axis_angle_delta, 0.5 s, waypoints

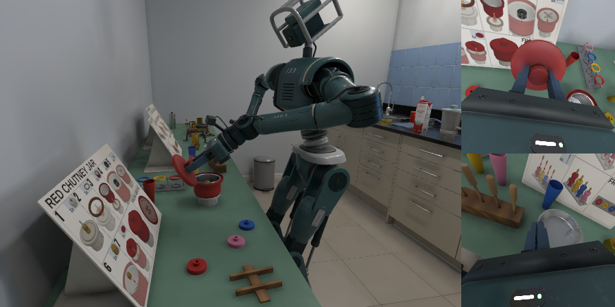R 352 -367 88, 83 20 -52, 46 -78 43, 1. L 532 320 203, 81 -13 -57, -15 -99 0, 36. Base. Camera 557 1110 463, -18 -95 -27, -98 18 0

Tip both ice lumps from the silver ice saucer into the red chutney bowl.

right position: 4.0 3.3 10.1; rotation: -0.16 -0.16 0.97 7.8; gripper: 0.0
left position: -0.3 2.1 0.0; rotation: 0.53 0.20 0.82 0.1; gripper: 2.2
base: 0.0 0.0 0.0
